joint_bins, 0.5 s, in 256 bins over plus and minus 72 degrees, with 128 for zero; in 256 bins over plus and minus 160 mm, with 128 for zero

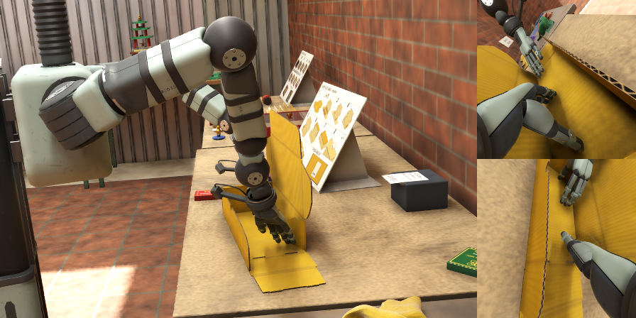R joints 117 21 24 116 15 11 -51, 418 -147 23, -21 -19 -96, 73 62 -28, 24, tips 46 87 62, 22 118 85, 4 130 85, -15 121 83. L joints 94 30 49 85 16 -26 -116, 488 86 12, 3 -4 -100, 3 100 -4, 81, tips 13 12 103, 18 -89 104, 3 -92 105, -10 -90 102. Torso joints 743. Base. Camera 56 -1273 537, 26 93 -25, 95 -29 -7

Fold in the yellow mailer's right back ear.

128 126 128 128 128 128 130 77 128 128 128 128 128 128 128 128 127 127 129 127 128 128 128 128 128 128 128 235 128 128 128 128 128 128 128 130 128 128 128 128 128 128 128 128
